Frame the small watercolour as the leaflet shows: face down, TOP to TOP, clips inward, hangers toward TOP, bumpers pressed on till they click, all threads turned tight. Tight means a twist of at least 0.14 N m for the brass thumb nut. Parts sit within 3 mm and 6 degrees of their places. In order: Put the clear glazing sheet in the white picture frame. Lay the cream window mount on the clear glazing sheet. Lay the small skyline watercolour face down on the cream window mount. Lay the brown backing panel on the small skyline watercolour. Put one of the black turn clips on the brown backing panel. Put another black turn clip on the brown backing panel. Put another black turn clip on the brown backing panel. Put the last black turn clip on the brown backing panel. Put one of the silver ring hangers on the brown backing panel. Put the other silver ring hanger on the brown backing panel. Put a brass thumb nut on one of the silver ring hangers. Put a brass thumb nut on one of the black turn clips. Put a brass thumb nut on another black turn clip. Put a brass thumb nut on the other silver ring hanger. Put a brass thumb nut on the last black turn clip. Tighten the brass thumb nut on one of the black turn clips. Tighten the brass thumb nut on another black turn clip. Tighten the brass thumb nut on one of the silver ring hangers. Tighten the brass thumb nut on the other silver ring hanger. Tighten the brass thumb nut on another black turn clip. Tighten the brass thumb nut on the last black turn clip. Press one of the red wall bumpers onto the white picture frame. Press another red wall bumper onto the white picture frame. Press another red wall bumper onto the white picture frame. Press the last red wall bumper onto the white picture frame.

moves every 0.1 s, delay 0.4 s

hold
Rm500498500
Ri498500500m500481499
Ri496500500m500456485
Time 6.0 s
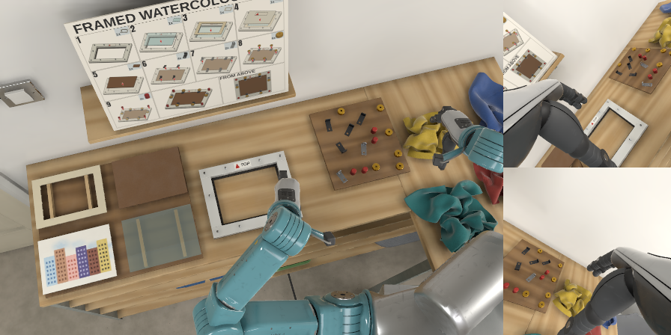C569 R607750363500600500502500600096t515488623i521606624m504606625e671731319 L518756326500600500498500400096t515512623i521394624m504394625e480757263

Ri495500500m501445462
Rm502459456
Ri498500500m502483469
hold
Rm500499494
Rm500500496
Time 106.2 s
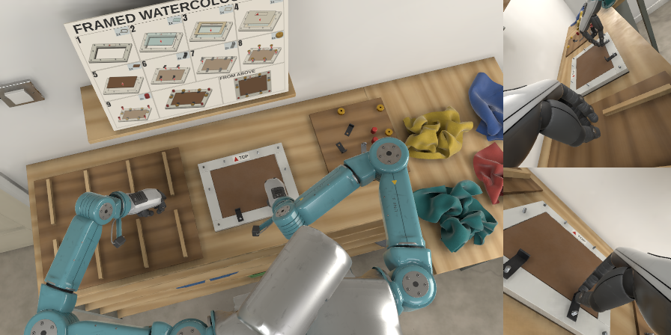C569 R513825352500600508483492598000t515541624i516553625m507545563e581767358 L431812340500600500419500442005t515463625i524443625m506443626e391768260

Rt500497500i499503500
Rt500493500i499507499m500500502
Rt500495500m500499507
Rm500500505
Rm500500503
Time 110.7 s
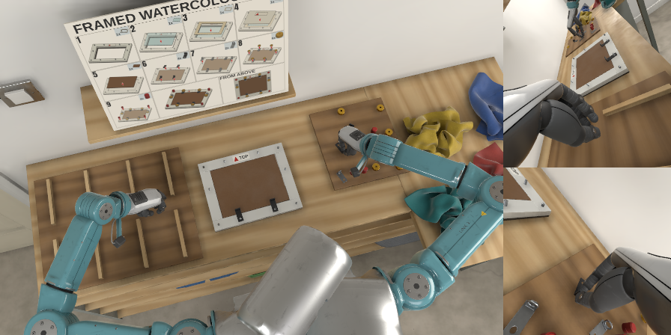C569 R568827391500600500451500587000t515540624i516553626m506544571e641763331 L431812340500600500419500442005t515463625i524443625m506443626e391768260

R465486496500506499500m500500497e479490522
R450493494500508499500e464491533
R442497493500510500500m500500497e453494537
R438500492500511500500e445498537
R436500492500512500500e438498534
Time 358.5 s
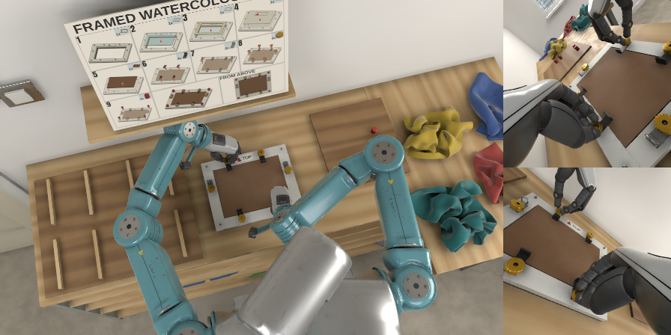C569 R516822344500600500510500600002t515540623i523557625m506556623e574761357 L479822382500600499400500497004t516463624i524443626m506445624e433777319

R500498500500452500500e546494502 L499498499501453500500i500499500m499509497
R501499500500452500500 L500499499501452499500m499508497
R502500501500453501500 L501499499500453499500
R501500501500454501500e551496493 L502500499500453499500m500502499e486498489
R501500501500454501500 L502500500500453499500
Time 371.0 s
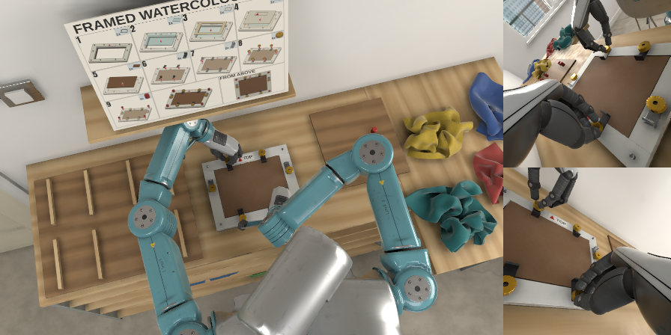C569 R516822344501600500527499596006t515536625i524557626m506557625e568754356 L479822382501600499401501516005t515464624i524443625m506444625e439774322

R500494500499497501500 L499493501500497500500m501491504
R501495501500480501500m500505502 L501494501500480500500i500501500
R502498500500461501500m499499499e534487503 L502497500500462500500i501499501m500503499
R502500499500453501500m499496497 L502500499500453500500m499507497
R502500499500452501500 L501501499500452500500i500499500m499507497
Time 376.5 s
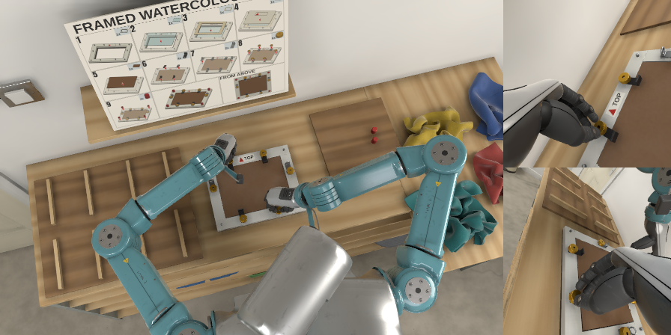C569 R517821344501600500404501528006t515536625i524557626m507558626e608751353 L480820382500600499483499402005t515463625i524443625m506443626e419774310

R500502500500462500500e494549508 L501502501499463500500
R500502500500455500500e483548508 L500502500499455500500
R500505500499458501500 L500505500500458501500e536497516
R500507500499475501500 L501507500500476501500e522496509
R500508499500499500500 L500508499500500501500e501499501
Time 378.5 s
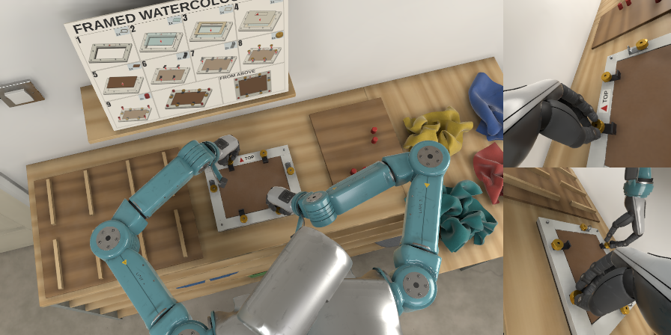C569 R517823344501600500431500572005t515537624i524557626m506556624e603765355 L480822382500600499436499423007t515465625i524441626m507445624e418774309

R499505499500546499500m500505503e448469495 L498505501501547499500m500493503
R499505499500534499500e463478494 L499505501501534499500i500504498
R500505499500516500500t500501499m500505503e484491497 L499505501500515500500
L499505501500504501500i499504498
hold
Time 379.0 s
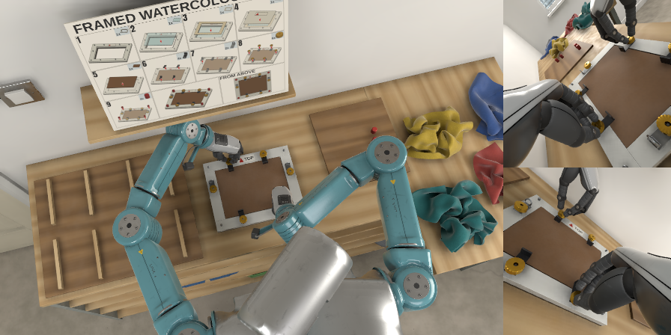C569 R517822344500600500506500600005t516536625i524557626m507556625e578763358 L480822382500600499400500495005t515463625i524442626m506444625e430776317

Lm501493504
R500501500e499493499 L498500501
R500495500e498482497 L498494501500499501500i499505499
R500494499500487501500t499500500e507480498 L499493500500487500500m501493503
R501496498500469501500m500499499e523483501 L502496499500469500500i500499500m500499500
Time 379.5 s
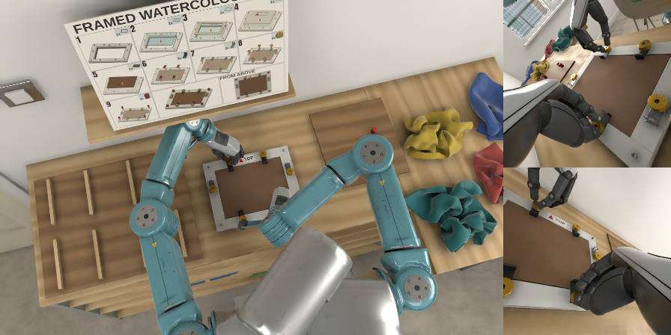C569 R517822344501600500528500596005t516537624i524557626m506557625e569757356 L480822382501600499401501517005t515463625i524442625m506444625e440775322

R502499497500458501500m500497498 L502500497500458500500i500497501m500504498
R501500498500454501500m500497498 L501500498500454500500m499506497
R501500499500453501500m500498499 L501500499501453499500
R501500500500454500500 L501500499501454499500
R501500501500455500500 L501500499500455499500e487498489
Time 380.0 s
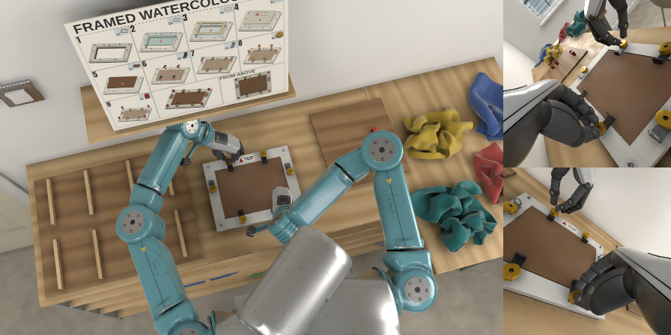C569 R517821343501600500500500600006t515537624i524557626m506560627e572750356 L480820382499600499401499488007t515463625i524445625m507437628e432775319

R501500501499455501500 L501500499500455499500e497505496
R501500501499457501500 L501501500500457499500
R500500501499460500500 L501500501500459500500
R500500501499462500500e506477492 L500500501500461500500
R500500501499465501500 L500500501500465500500
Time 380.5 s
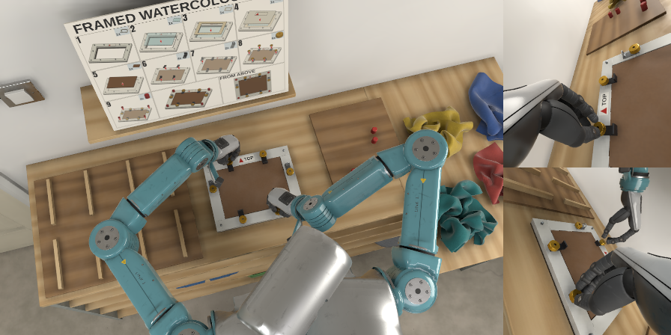C569 R517821343501600500426501567005t515537624i524557626m506557626e597748355 L481820381500600499442499419005t515463625i524443626m506443625e418774309

R499499502500470501500e494484497 L501500500500470500500e510501508
R499500503501474501500e501511503 L501501500500473501500
R499500501500474501500e507532507 L500500501500474501500
R500500500500473500500e509541508 L501500501500473500500
R500501499500464500500e500553509 L501501500500464500500
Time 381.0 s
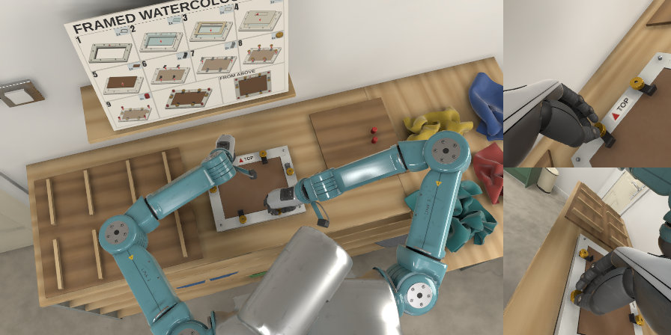C569 R518821343501600499400501504005t515537624i524557626m506557626e605739350 L481820381501600499507499400005t515463625i524443626m506443625e422775312

R500503500500454500500e485552510 L501503500499454501500e541510517
R500506501499461501500 L501506500499462501500
R499508501500481501500 L500509500
R500508499501506500500 L499508499500507500500
R501505499501528499500 L500505499500528500500
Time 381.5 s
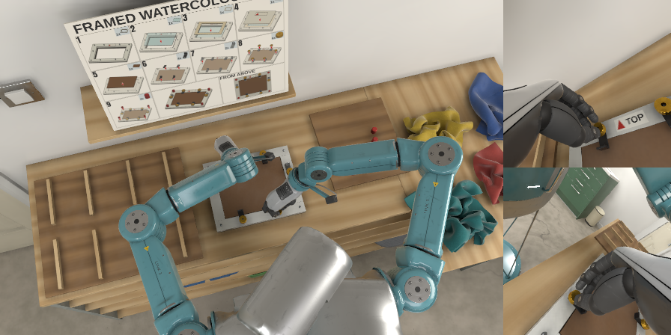C569 R517821343501600500413501450005t515537624i524557626m506557626e607755354 L481820381501600500561500420005t515463625i524443626m506443625e433776319

R502505501500541498500e521481493 L500505499499541500500
R502505501500541499500e515477494 L500504499499542500500m501498502
R502505500500537500500m500502502 L500504499500538499500
R502504499499535500500t500499501e505484497 L500504500500535499500m501496503e474498484
R502505499499535499500m500503502 L500504500500536500500m501495503
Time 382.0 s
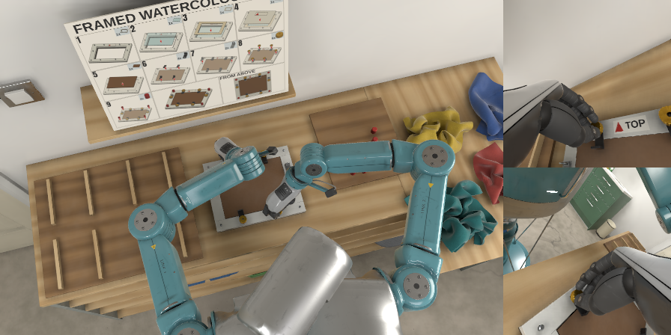C569 R517822343500600500414500450004t515537624i524557626m506556624e605763355 L481823381500600500561500420004t515463624i524443626m506445624e438779320

R501505498499538499500 L500504500499539500500m501494503
R501505498499540500500t501499500m500503502 L499504500499541499500m501493503
R501505499499542501500 L499504500500542499500i500500499
R500504499500544500500m501503503e472516510 L499504500500544499500m500492503
R500504498500545500500e460511511 L499504500500545499500m500492504
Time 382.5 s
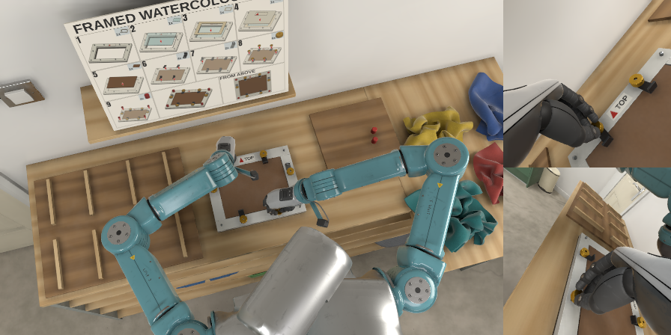C569 R517822343501600501401501514004t515537625i524557626m506556624e610753352 L481823381500600500497500400004t515463625i524443626m506446624e423777313

R500505498499546500500e453510509 L499504501500546499500i500501500m500492504
R500505498499547500500e449512507 L500504501500547500500m500491504
R500506498499547500500e446506503 L500504502500548500500
R500506498499547500500e446489499 L500504502500548499500i500502500m501491504
R501506498499547499500e449480495 L500504502500547499500
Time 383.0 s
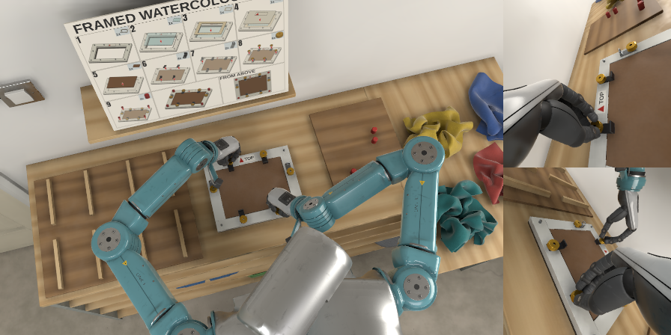C569 R517822343500600501439500580006t515536625i524557626m507557625e599761356 L481823381500600499428500430005t515463624i524442625m506445624e418777309

R501504498500538499500m499500501e464494495 L501502501501539499500m501490505
R502499498500521500500m499499501 L501498500501521500500i500502499
R502497498499498500500m499497500 L501495500500498501500
R500496499500474501500 L501496500500474501500
R500497500500458501500m500498499 L500497500500458500500i500499501m500502499
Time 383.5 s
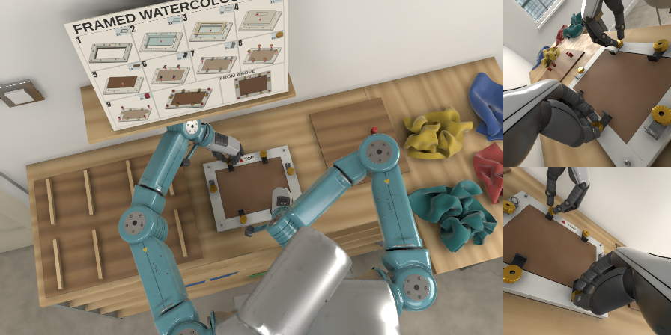C569 R516822343500600500519500598007t516536625i524557626m507560626e573758357 L480822382500600499400501507005t515463624i524443626m506444624e433777319

R501499500500453501500m500499499e546486502 L499498499500453499500m500507497
R501499501500453500500 L500499499501453499500m499507497
R501499501500453500500m500500499 L501500499501453500500
R500500500499454501500e550494492 L501500499500454499500m500502499
R501500500499454501500 L502499500500455499500
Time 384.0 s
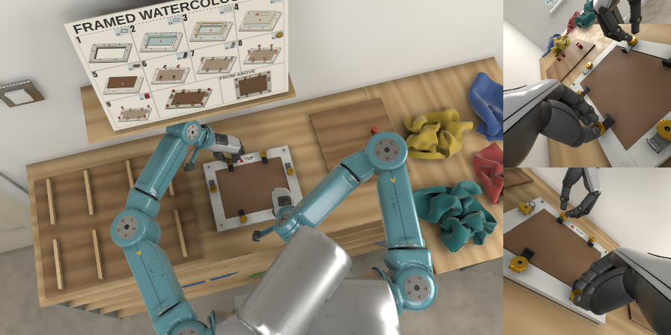C569 R517821343500600500487500599006t516536625i524557626m506557626e577756357 L481821381499600499403499475008t515463624i524443625m507437628e429777317

R501500501500456501500 L501500500500456499500
R501500501499459501500e525488490 L501500501500458499500
R500500501499460500500 L500500501500460500500
R500500501499463501500 L500500500500463500500
R499500501500467501500 L501500500500467500500
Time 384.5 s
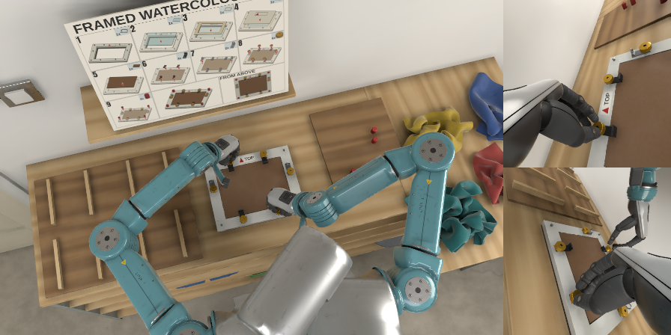C569 R517821343501600500417501556006t516536625i524557626m506557625e601751355 L481820381500600499453499412005t515463625i524443626m507443626e418774309

R499499502500471501500e498503501 L501500501500470500500
R499499502500471500500e504525505 L500500501500471501500
R500501501500467500500e502545508 L501501500500468501500
R500503500500459500500e494554509 L501503500499460500500
R500503501500455501500 L501503501499455500500e538498519
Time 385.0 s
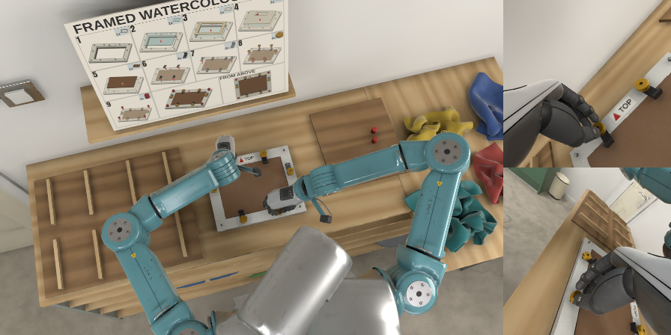C569 R517821343501600500400501493006t516536625i524557626m506557625e607743351 L481820381501600500518500402005t515463625i524443626m507443626e424775314

R500506500500468501500 L501506500500468501500
R500510499500489500500 L500509500500489501500e510499504
R500508500500515499500 L499508499500515500500e486498494
R500506500500536499500m500501501e520483494 L500506499499536500500
R501506500501544499500t500501500e517463493 L500506499499544500500
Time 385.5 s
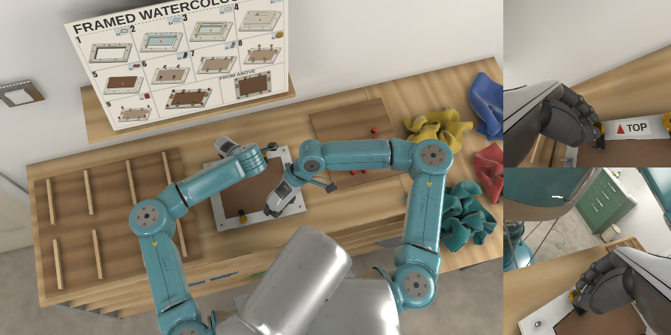C569 R517821344500600500426500433006t516536625i524557626m506557625e604763355 L482821381501600499575499434005t515463625i524443626m507443626e439775322

R502506500500540500500e509460494 L500505499499541499500m500497502e466505481
R502506500499535500500t502501500m500502502e506477495 L499505499499537499500i500500499m500496502e472506482
R503506500499534500500t503501500e505496498 L499505500500535500500m500495503e476503484
R503506499499536499500m500502503e503510501 L499505500500536500500t499501500i499500499e478499485
R502506500499539499500t503500500e500518504 L499505500499539499500m500494503
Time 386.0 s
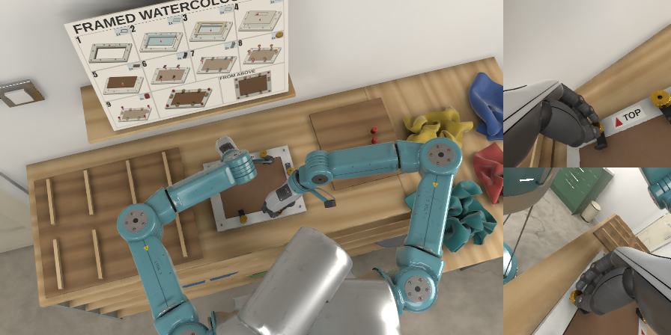C569 R517823343501600501405501470005t513536624i524557626m506556624e607757354 L481823381500600500542500409003t516463624i524443626m506446624e432774319

R502506500499541500500t502500500e492521506 L499505500499541499500m500493503
R502507501499543500500t500499500e481519508 L499505500500542499500t499502500i500501500m501493504
R501505500499543500500m500497500e470515509 L498505500500543500500m501492504
R500505499500544500500e459513510 L498505500500544499500m501491504
R500505499500545500500i500501500m499495498e451512508 L499505501500545499500i500501500m501491504
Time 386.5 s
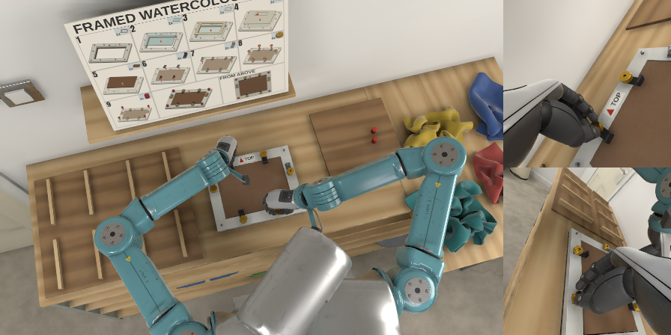C569 R517823343501600500406500534006t516537624i524557626m507559626e608754353 L481823381500600499477499403003t515463624i523442625m506446623e420774311

R499505498500545500500e449513506 L499505501500546499500t500499500m501491505
R499505498500545500500m499495497e448509502 L499505501500546500500m501490505
R499505498500546500500t504497501e447492498 L500505501500547500500i500502500
R499505498500547500500t505496501m500495497e449479494 L500506501500547500500m501490505
R499504498500536500500t506496502e463485493 L500506501500536499500
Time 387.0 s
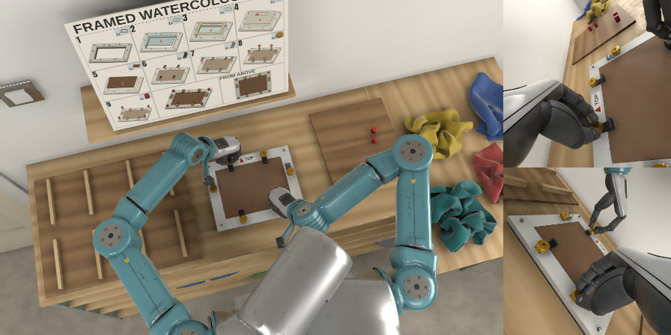C569 R517823343500600500458500591005t513538624i524557625m506559627e593760357 L481823381500600499415500447006t515465624i524442625m506445624e419774311

R499504498500517500500t506496502m500494497e482496496 L500506500500518499500
Rt506495502m500493497 Lm501489505
Rm500492497 L500505500m501488505
Ri499500500m500492497
R498500499t505494502e498494499 L500501500
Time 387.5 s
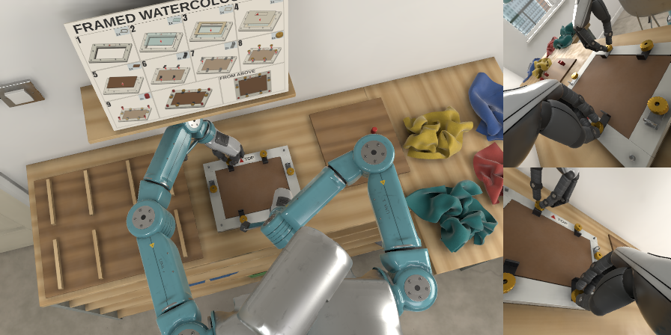C569 R517823343500600500528500596005t513538624i524557625m506560626e569756356 L481823382501600499401501517004t515464624i524443626m506445624e438774322

R498494499t505493502i499501500e497483497 L500494500i499500500m501487506
R498492499500490501500t504487501i500507500m500499497e503479497 L500492499500498500500
R499494500500475501500t499491500i501508500m500507500e518481500 L502495496501495500500i500499500m500497501
R501499500500462500500t496496499m500511502 L503499493501492500500m499508496
R501500500500455500500t496501499m500508502 L503500490500489500500m499510496
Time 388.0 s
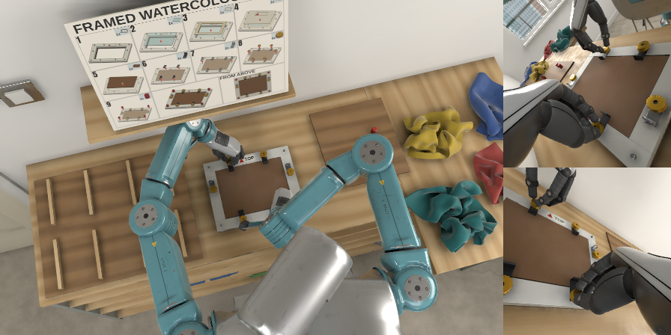C569 R517822343501600500529500596007t517536625i523557625m506557626e568755356 L481822381500600499402501518006t515464624i524444626m507441626e440774322

R500500500500453501500e549493501 L503500488500487500500
R500500501500453501500 L504499487500486500500m500503498
R501501500499452500500m500501500e552495494 L505500486500485500500m500501499
R501501500499452500500 L505500485500484499500
R501501500499452501500e537490489 L505500484500483499500
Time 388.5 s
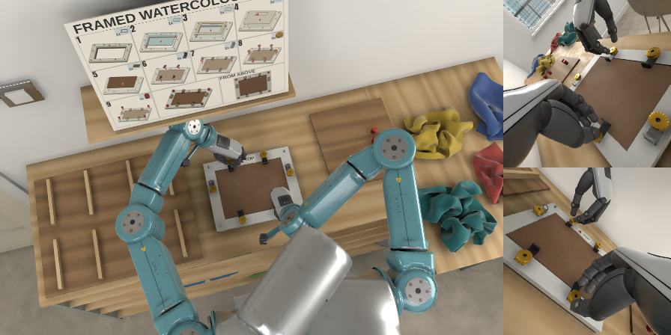C569 R517820343501600500472500596022t516527625i524565625m506564625e579747356 L482820378500600500400500505006t515464624i524443626m506441626e432774319

R501501500499452501500 L505500484499483499500
R500500501499460501500 L505499487499486500500
R499499501499473501500e492472492 L503499491500491500500
R500500501499481500500e483469492 L502500494500494500500
R500500502500483500500 L501501495500495499500
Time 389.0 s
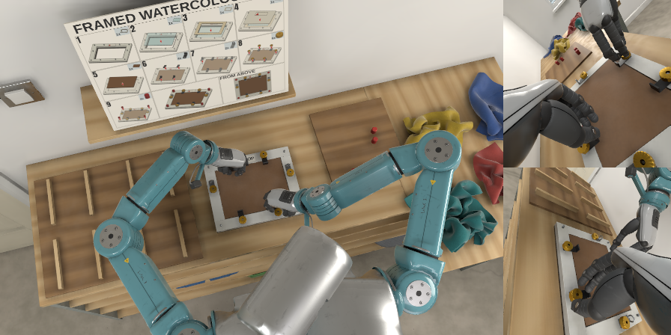C569 R517821343501600500408501540022t515528625i524565625m506565625e602744353 L484820370500600500403500476006t515464624i524443626m506443625e420775311

R499500502501484501500 L501501495500495500500
R499500501501482501500 L502501495499495500500
R500501500500475500500e523551514 L503502495499494500500
R501501501500467499500e518561515 L502504495500494500500
R502500501500462500500 L501506495500495500500
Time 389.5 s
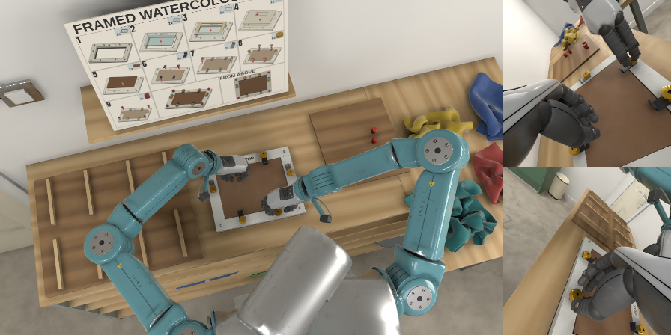C569 R517821343500600500400500496022t515528625i524565625m506565625e599730348 L486820366500600500408500461006t515464624i524443626m506443625e415774307

R501501500499457500500 L500508497
R500500500499457501500e475522509 L500506500
R500501500500462501500 L501506500
R500502500501474500500 L500507500
R500506500501487500500 L500509500
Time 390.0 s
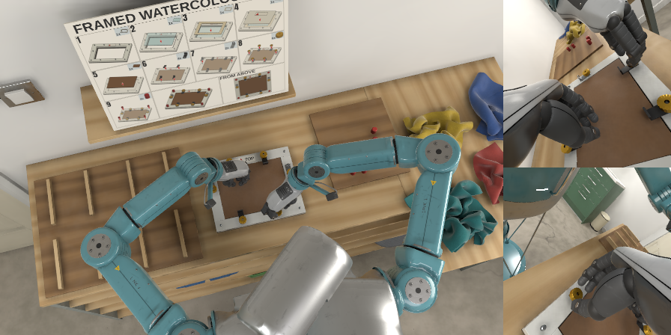C569 R518821344500600500417500445022t515528625i524566625m506565625e605751354 L487822363500600499412500452006t515464624i524443626m506443625e413774305

R500509500 L500510500
R500509500 L501510500
R500507500 L500508499
L499509499500500500500
R500502501 Lt501500500
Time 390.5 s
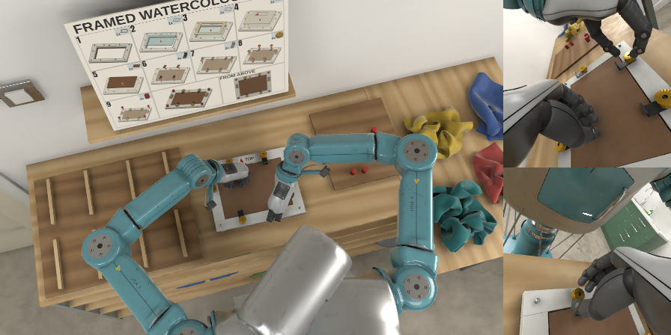C569 R518822343500600500452500412022t515528625i524566625m506565625e595759357 L487826363500600499412500452006t515464624i524443626m506443625e413776305

hold
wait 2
Rt500503500i500498500m500498500 Lt501499501
R499500500500501499500t500506500i500495500m500495500
Ri500495500m500498500
Rt500505500i500495500m500501500 L500509500
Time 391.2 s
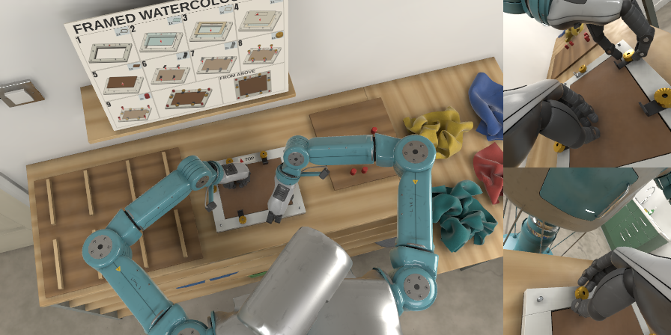C569 R518825343500600500452500412022t515528625i524566625m506565625e594761357 L487826363500600500412500452006t515464624i524443625m506443625e413777304

R500501501499501500500t500505498i499498499m500497499
R499501501499503500500t501514495i498494498m500492497 Lt501501500
R499500501500510500500t502518494i498492497m499490497e507495499 L500509499
R499500501500518500500m499492497
R499500501500523501500t502520493i499491497m499491497
R499500501500524501500t502522492i498490497m500490496e518488495
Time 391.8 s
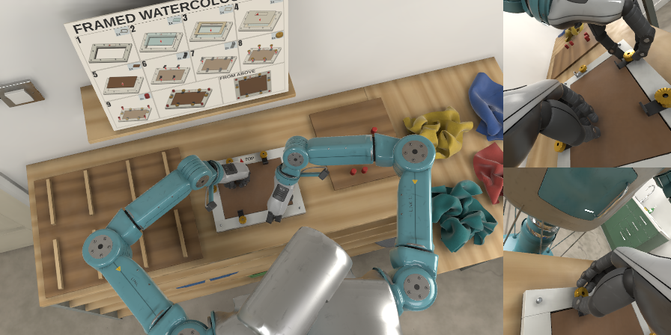C569 R517825343500600500451500413016t515532625i524561626m506564625e594761357 L487826364500600500412500452005t515463625i524443625m506443625e413777304

R499500502500524500500t502523491i498490496m500488495
R498500502500524500500
R498500503500525500500
R499500503501525500500i498492497 Lt501500500
R499500504501525500500
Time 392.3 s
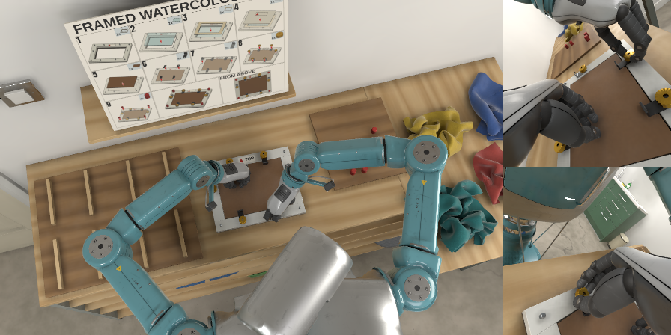C569 R518825343500600500427500432012t515534624i524559625m506563625e601757356 L487826364500600500412500452006t515464625i524443625m506443625e413777305

R499500504501524500500
R499500504500524500500t506523491m498486494e500483496
R499500504500523500500e504499498 Lt501500500
R499500504500515501500e507507500
Re503503500
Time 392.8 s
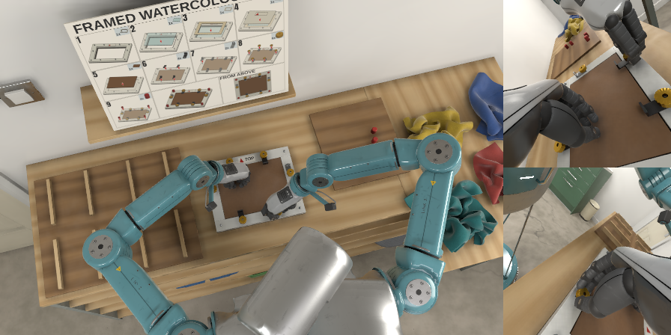C569 R518825342501600500405501470011t513534624i524558624m507564626e605748353 L487826363500600500412500452005t515463624i524443625m506443625e413777304

R499500504501502500500t508522491
hold
hold
hold
R499499502500496500500t509527488i498489496m500485493
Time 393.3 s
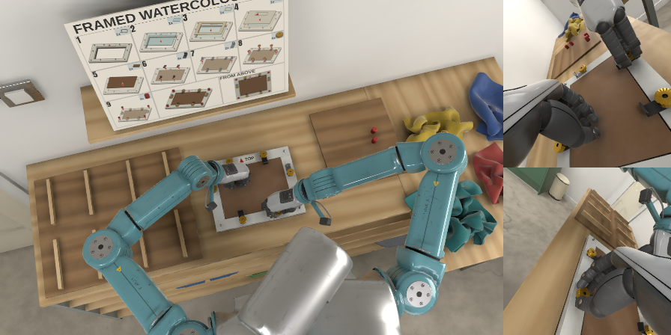C569 R518825342500600499400500498011t512535624i524558624m505563625e606745352 L487826364500600500412500452006t515464624i524443625m506443625e413777305

R500499502500492500500t507522492i498491497m500488495
R500500502500493500500t502507498i499497499m500496498
Rt499499500i499500500m500501500 Lt501499500
Rt499498500i500501500m500501500
Rt500498500i500502500m500502500
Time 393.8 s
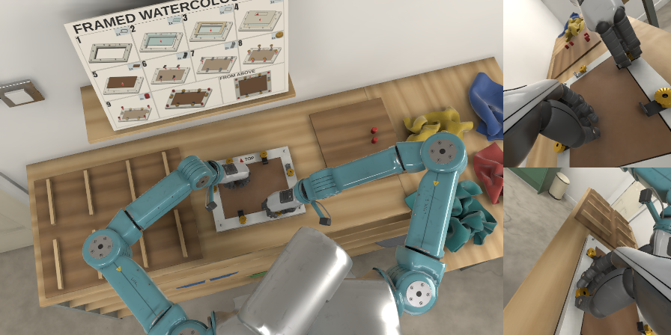C569 R518825342500600499400500497011t513535624i524559625m505562625e605745352 L487826364500600500412500452006t515464624i524443625m506443625e413777304

R500500501t500498500i500502500m500502500
Ri500502500m500502500
hold
Rm500499500
hold
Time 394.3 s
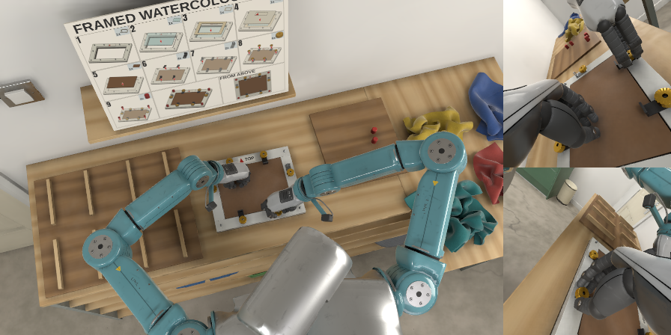C569 R518825342500600499400500491016t513532624i524561625m505564626e605744352 L487826364500600500412500452005t515464624i524443625m506443625e413777304

R500501501500498500500
R500501501500489500500t501498500m501500500e503512502
R499501502500480500500e504529505
R499500501500474500500
R500500501500465500500e496540506
R499500502500453500500t501500500i499501500
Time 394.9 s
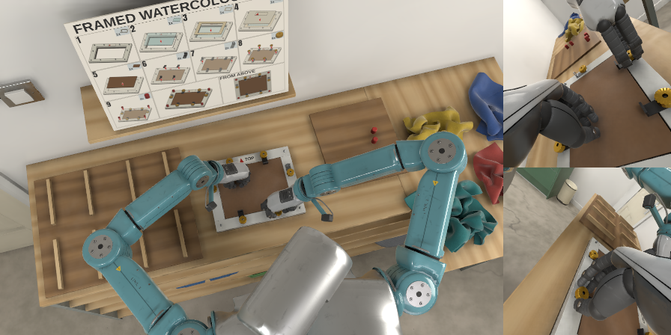C569 R518825342500600500401500490018t513531624i524563625m505565626e605744352 L487826364500600500412500452005t515464624i524443625m506443625e413777304

R499501501499453500500t501499500
R498501501499461500500i500501500 Lt501499501
R499501501500475500500i500501500
Rt501500500
Lt501501500
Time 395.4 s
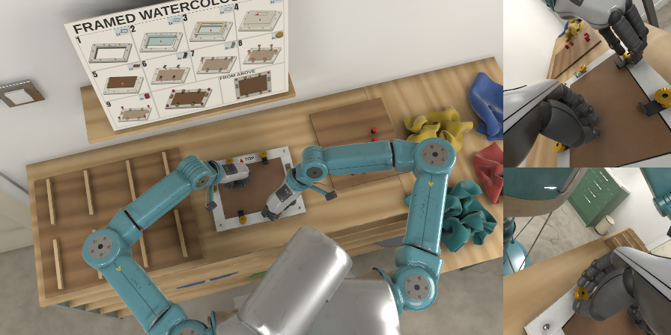C569 R518825343501600500421501438020t514529624i524564625m506565626e603761355 L487826364500600500412500452005t515463624i524443625m506443625e413777304

R500500501500500500500 Lt501502500
hold
Rm501498499
R500501501t500504500i500496500m501494499 Lt501502500
Rm500495500
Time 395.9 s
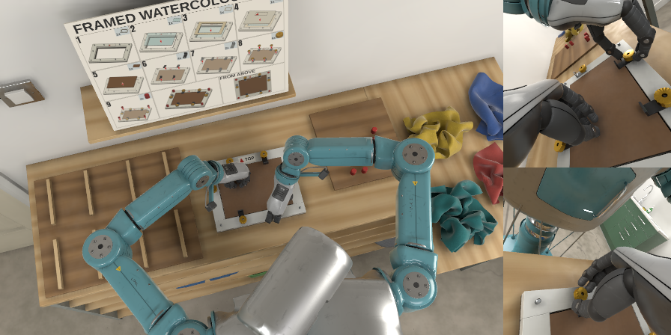C569 R517825343500600499450500413022t515528624i524565625m506565626e595765357 L487826364500600500412500452004t515462624i524443626m506443625e413777304

R500501501500501500500i500496500m500498500 Lt501502501
Rt500499500i500496500m500501500
Rt500501500i500499500m500498499 Lt501502501
R500501501500501500500t501510498i499496499m500493498
R500501501500509500500t502517495i499493497m499490496
R500501501500519500500i499492497e514493498 Lt500503501
